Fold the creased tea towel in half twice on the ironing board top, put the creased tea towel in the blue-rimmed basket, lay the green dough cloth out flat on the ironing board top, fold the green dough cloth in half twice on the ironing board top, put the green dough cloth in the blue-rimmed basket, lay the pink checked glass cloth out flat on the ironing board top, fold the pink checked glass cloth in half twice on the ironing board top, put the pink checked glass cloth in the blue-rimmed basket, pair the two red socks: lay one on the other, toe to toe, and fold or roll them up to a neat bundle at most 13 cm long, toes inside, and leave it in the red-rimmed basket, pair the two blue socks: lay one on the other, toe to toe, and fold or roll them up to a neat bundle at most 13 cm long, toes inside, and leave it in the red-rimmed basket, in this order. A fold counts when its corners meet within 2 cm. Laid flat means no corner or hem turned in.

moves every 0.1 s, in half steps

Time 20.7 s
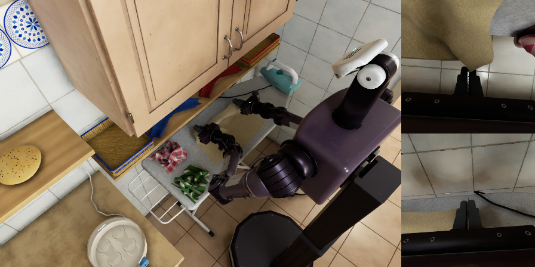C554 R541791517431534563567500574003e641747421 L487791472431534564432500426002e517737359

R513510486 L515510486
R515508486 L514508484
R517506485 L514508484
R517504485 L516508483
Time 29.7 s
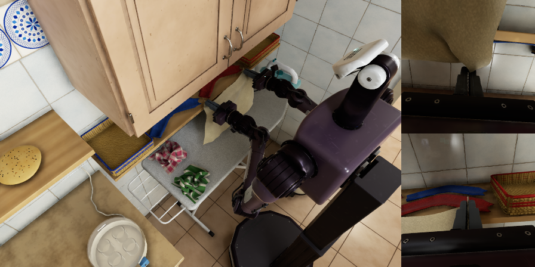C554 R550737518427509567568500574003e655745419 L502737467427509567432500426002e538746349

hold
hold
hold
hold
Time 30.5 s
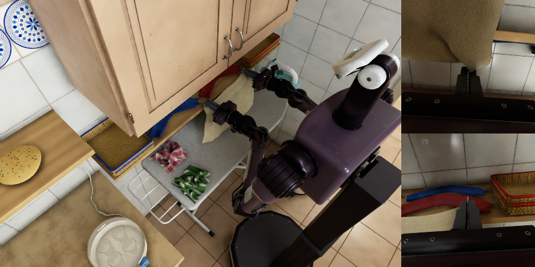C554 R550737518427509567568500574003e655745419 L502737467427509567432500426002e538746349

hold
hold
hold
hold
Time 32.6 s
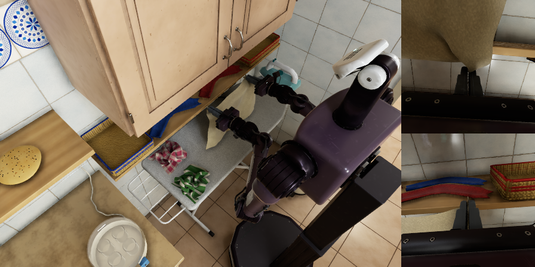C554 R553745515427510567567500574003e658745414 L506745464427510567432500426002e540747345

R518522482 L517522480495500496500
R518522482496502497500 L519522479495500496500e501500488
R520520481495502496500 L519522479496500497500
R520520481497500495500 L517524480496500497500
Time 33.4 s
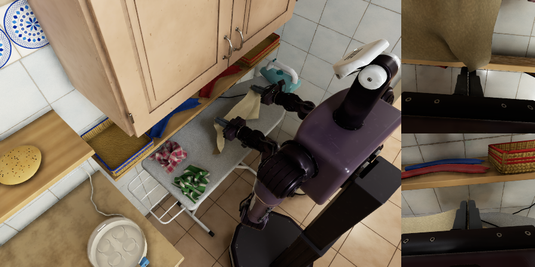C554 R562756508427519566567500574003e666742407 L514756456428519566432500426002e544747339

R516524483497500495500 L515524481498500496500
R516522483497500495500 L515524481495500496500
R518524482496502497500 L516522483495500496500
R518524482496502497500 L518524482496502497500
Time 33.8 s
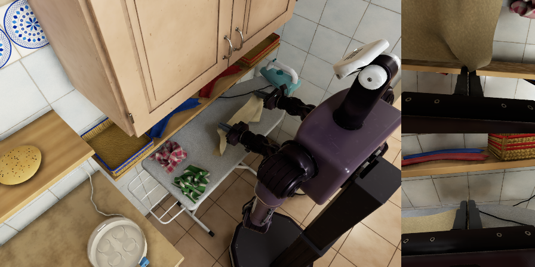C554 R565762504428523566568500574003e668741404 L517762453428523566433500426002e547747337

R516524483497500495500 L517524480496502497500
R516522483497500495500 L515524481496500497500
R516524483 L515524481495500496500
R517524485496500497500 L516524483495500496500
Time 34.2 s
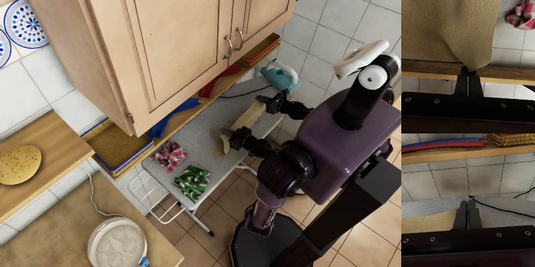C554 R569767501429526565568500574003e671739401 L521767449429527565432500427002e548747334

R516524483495500496500 L516524483496500497500
R516524483497500495500 L515526481496500497500
R516524483498500496500 L515524481497500495500
R516524483498500496500 L515524481497500495500
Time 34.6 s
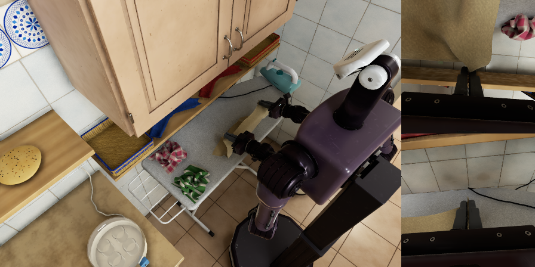C554 R573773497430531564567500574003e673738399 L525773446430531565432500426002e551747331

R515522486498500496500 L514524484496500497500
R513520486496500497500 L512520485497500499500e498500496
R511516490 L510516488496500497500
R507510492499502498500 L506510490
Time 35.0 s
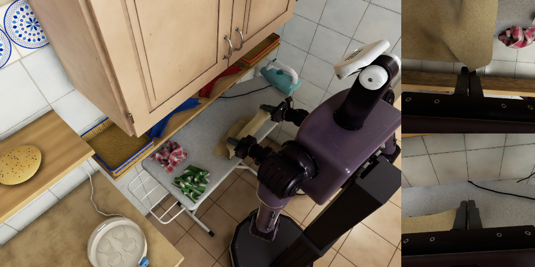C554 R575778495430533563567501574003e675737397 L528778443431534564432500426002e551747330

R504504494 L504504494
hold
R501498497
hold
hold
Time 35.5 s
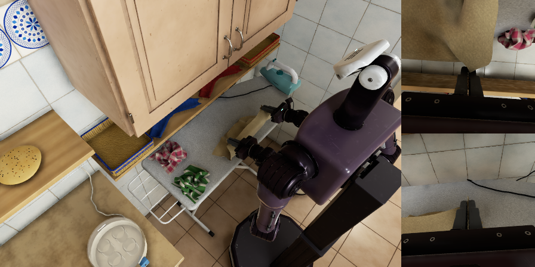C554 R576779494431534564568500573003e675736397 L528779443431534563432500426002e552747330

hold
R498490496503498501500 L497490495503504501500
R497478495504496503500 L496480493504506503500
R495468491504496503500 L495470491505510504500
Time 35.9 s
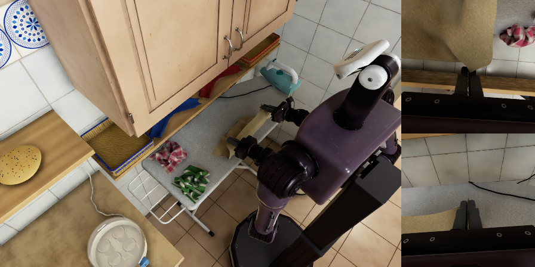C554 R575776494429532563566500575003e676736397 L528776443432532566430500428002e550747328

R494460492505494504500 L493462490505512506500
R493454490506494508500 L492456488505514506500
R495452489506494508500 L494452488507514505500
R496452488506492508500 L495452485508514507500
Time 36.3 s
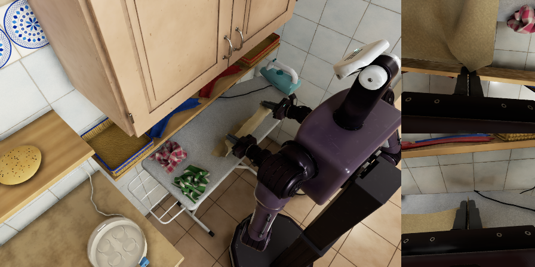C554 R574766492424526560562500578003e679734397 L526766441438526574423501436002e543745322

R497450490506492508500 L496452484508516507500
R497450490506494508500 L496452484506516508500
R499450489508494507500 L496454484506516508500
R500450491508494507500 L496452484507516505500e450476472
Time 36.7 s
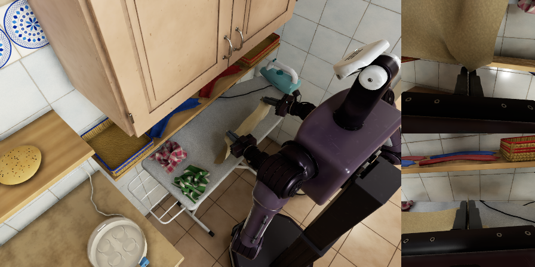C554 R573756489419519556557500582003e682732397 L526756438446519582416501445002e534741315

R502448490506494508500 L498450483507516505500e448474473
R503444489505494506500 L498448483507516505500e449470470
R503442489505494506500 L500444482507518505500
R504440487506494508500 L503442479507518505500
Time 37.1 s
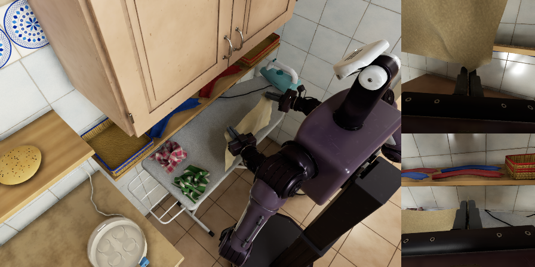C554 R573744486415512552552500585003e686729397 L526744435456512589410501456003e523735309

R508442485506494508500 L503444476507518505500
R511446486505494506500 L505448475505518506500
R512454485505496506500 L506456477505518504500
R516468483505496506500 L508470476506518504500
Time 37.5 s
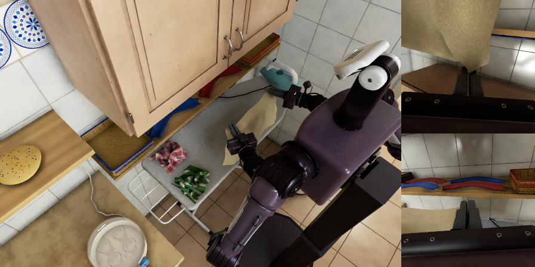C554 R574733482412506548548500588003e689726396 L528733431468506595405501468003e514726302

R519480479504494507500 L511482472506518504500
R525496474503490505500 L518498461502514504500
R529510469503488501500 L523512457499512503500
R523520479502490499500 L516522469
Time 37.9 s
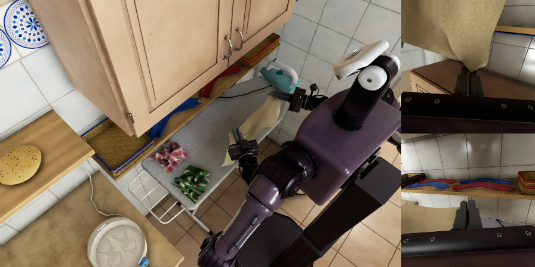C554 R578734475408504539539500592003e694720394 L532733424478503597403501478003e508716296

R512528494 L505530484499504503500
R506536504 L498540492
R505540504 L496546493
R505546504 L496548493
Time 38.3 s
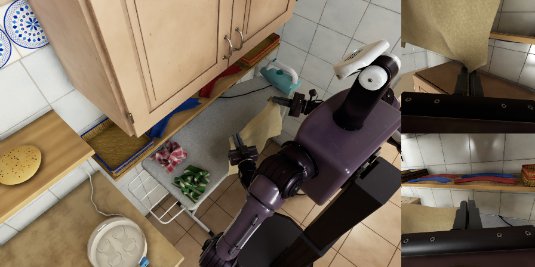C554 R579742474407504538538500593003e694720394 L532742424479503598402501479003e509717296

R504546503 L496548493
R505538504 L499542494
R506530504 L499532494
R506518504 L499520494
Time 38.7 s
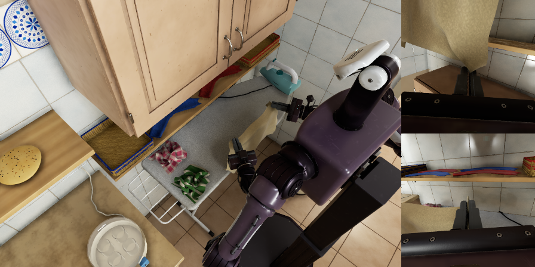C554 R579750474408504538538501593003e692722395 L532750424479503598402501479003e511719297

hold
L496502493
hold
hold
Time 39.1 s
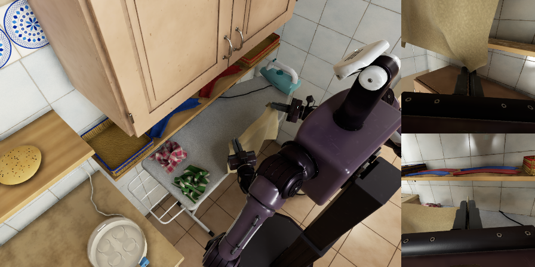C554 R579750474408504538538501593003e692722395 L532750424479503598402501479003e511720297

hold
hold
hold
hold
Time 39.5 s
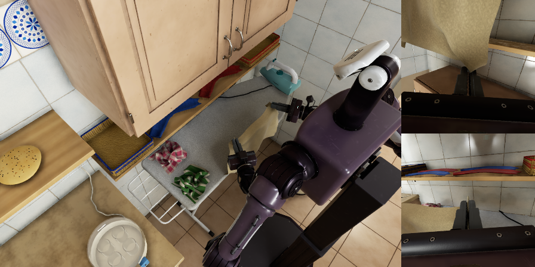C554 R579750474408504538538501593003e692722395 L532750424479503598402501479003e511720297

hold
hold
hold
hold
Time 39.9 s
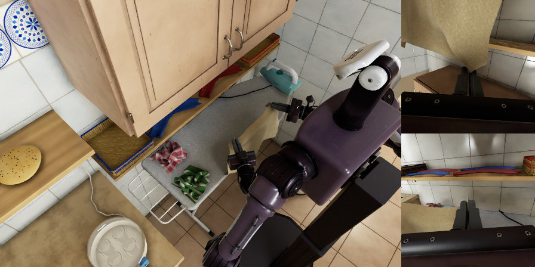C554 R579750474408504538538501593003e692722395 L532750424479503598402501479003e511720297

hold
hold
hold
hold
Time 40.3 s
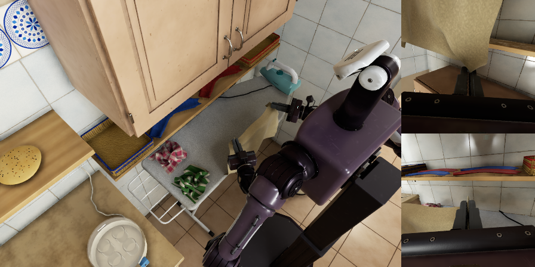C554 R579750474408504538538501593003e692722395 L532750424479503598402501479003e511720297

hold
hold
hold
hold
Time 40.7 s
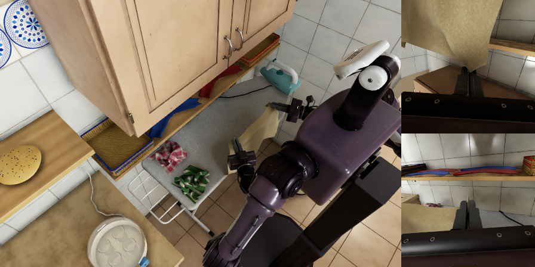C554 R579750474408504538538501593003e692722395 L532750424479503598402501479003e511720297

hold
hold
hold
hold
hold
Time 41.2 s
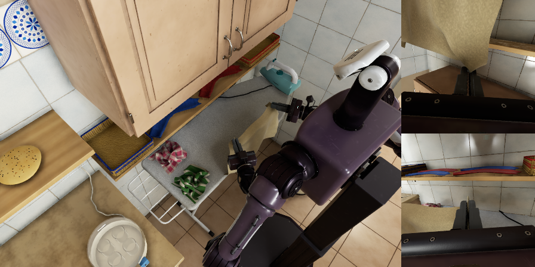C554 R579750474408504538538501593003e692722395 L532750424479503598402501479003e511720297

hold
hold
R506512504501504497500 L501516493496496502500
R507526501500508496500 L503530492494492501500e513514507
R509534500500510496500 L503536492493490499500e515518508
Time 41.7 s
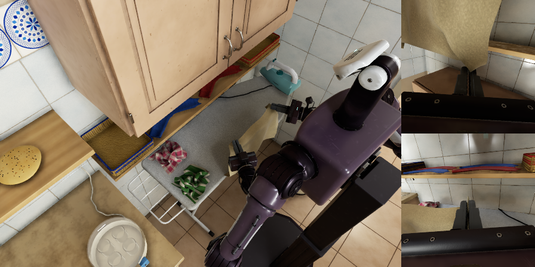C554 R579753474408505540540500592003e692722394 L532753423476504597403501476003e513722297

R508536498500510496500 L503538492493490499500
R508538498499510494500 L504542491491490500500
R508538498497510495500 L504540491491490500500
R508538498497510495500 L504540491493490499500
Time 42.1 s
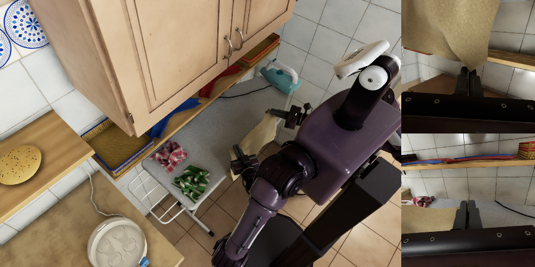C554 R580762473411509545545501589003e689724391 L533761423469509595405501469002e519727299

R508536498499510494500 L505540493493492499500
R505534497499508494500 L504538494494492501500
R505532497497508495500 L504532494494492501500
R504518500 L502520495496494500500
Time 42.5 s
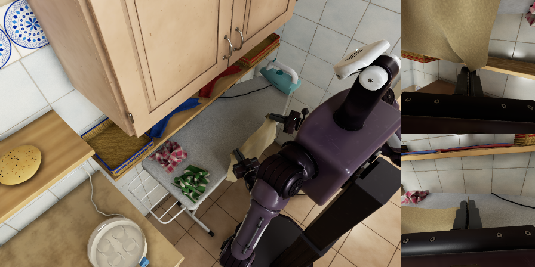C554 R581769472414513549550500587003e687725388 L535769422463513592407500463002e524731300

R503506501
hold
hold
hold
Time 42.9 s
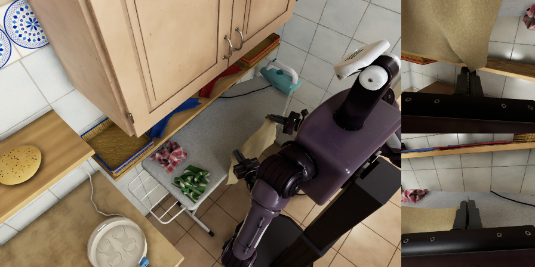C554 R581770472414514550550500586003e687725388 L535770422462514592408500462002e525731301

L500500496
hold
hold
hold
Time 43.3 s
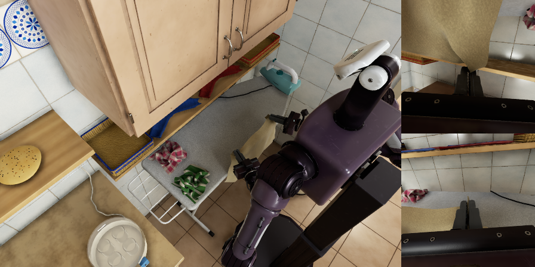C554 R581770472414514550550500586003e687725388 L535770422462514592408500462002e525731300

hold
hold
hold
hold
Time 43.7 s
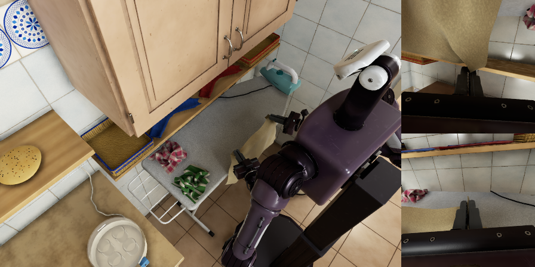C554 R581770472414514550550500586003e687725388 L535770422462514592408500462002e525731300

hold
hold
hold
hold
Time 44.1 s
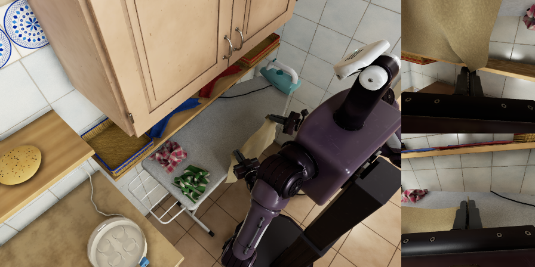C554 R581770472414514550550500586003e687725388 L535770422462514592408500462002e525731300

hold
hold
hold
R500504504499502498500 L496506500497498499500
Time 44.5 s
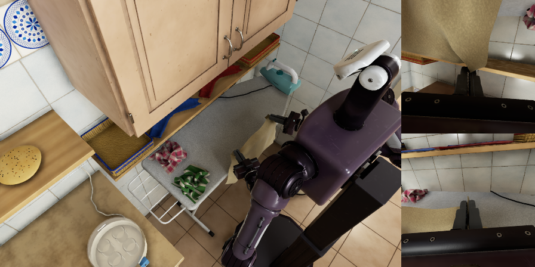C554 R581770472414514550550500586003e687725388 L535770422462514592408500462002e525731300

R495512507497504495500 L491514505495496498500
R490518512496504493500 L486520507492494497500
R486522516495506491500 L483524511488492495500
R483528520494506488500 L480528514486490494500
